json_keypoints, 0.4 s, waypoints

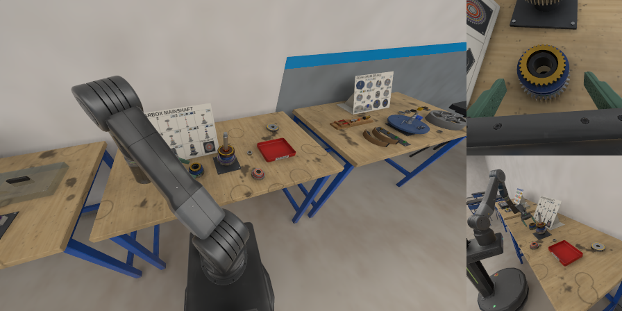R 484 141 47, 25 -70 -67, -94 -34 0, 106. Camera -88 -9 688, 70 -10 -70, -14 -99 0
{"arm": {"points": [453.4, 225.5, 127.3, 543.0, 162.5, 47.4, 424.3, 120.2, 47.1]}}

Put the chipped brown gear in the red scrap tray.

{"arm": {"points": [473.5, 156.2, 180.2, 561.9, 91.7, 100.2, 442.5, 51.4, 100.1]}}
